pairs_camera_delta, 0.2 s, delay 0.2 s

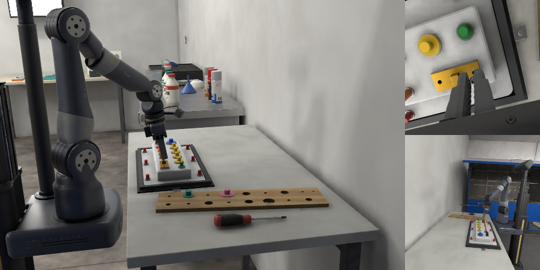R -131 68 1420, 19 94 28, 15 25 -96, 7. Base. Camera 531, -3 -97 -26

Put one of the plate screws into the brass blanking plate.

position x=+1 y=+2 z=+1 rotation rx=+0.1 ry=+0.0 rz=+0.1 grip=-7 | base forward=+0 left=+0 turn_left=+0.0
